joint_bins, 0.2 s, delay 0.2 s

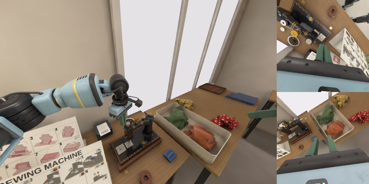R joints 132 96 -89 128 -86 78 22, 376 -409 1249, 66 17 -73, 24 -97 -1, 30. L joints 106 24 -85 93 -84 96 -49, 461 84 1117, 0 -1 -100, -88 48 -1, 3. Torso joints 508. Base. Camera 117 2 1464, 89 2 -45, 2 -100 0

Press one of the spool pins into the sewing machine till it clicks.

128 128 128 128 128 128 129 69 128 129 128 129 128 128 128 1 128 136 113 129
